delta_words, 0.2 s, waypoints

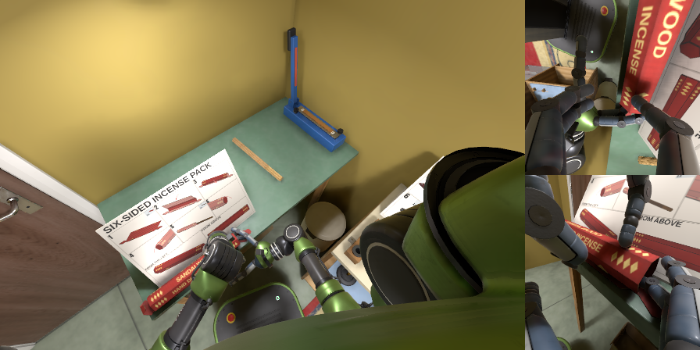R -103 829 189, -98 14 14, 11 -22 97, 126, tips 0 -104 126, 12 74 146, -12 34 145. L -95 774 173, 18 98 7, -63 6 78, 52, tips 0 35 146, 12 -34 147, -12 -34 147. Base. Head -20 57. Camera 1661, 1 85 53, 100 -1 0

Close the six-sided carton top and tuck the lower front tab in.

R right 2 down 10 near 2 tipnear 3 tipright 1 close 1t500500500i500500501m500494500 L down 2 tipaway 0 open 2t500502500i500500500m500500500 B500500500 E499500
